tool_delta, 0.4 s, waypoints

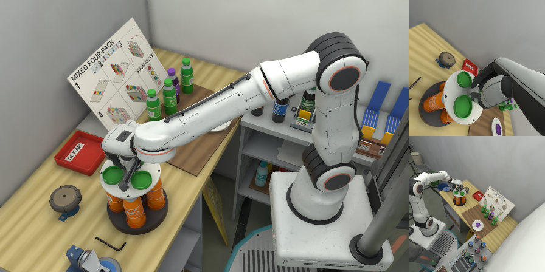R -216 887 692, 5 97 25, -82 -10 57, 10, tips 23 52 176, 34 84 178, 8 83 177, -15 61 79, -31 59 72. Camera 1125, 0 74 67, 100 0 0

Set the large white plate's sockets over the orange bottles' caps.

R500500500500500500508t500494500i500506500m500506500r500499501l500499501
